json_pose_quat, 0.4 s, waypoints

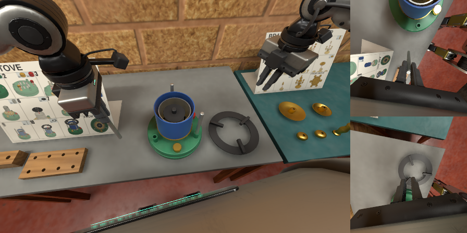R 357 -368 232, 0 0 -100, -96 -27 0, 14. L 345 113 238, 0 1 -100, -100 -2 0, 11. Base. Head -14 55. Camera 110 -17 521, 55 -14 -82, -24 -97 0
{"right": {"position": [0.357, -0.368, 0.232], "rotation": [0.000, 0.798, -0.603, 0.002], "gripper": 0.014}, "left": {"position": [0.345, 0.113, 0.238], "rotation": [0.006, -0.714, 0.700, 0.004], "gripper": 0.011}, "base": [0.000, 0.000, 0.000], "head": [-0.242, 0.967]}

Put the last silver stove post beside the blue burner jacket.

{"left": {"position": [0.332, 0.022, 0.240], "rotation": [0.006, -0.724, 0.690, -0.001], "gripper": 0.006}}
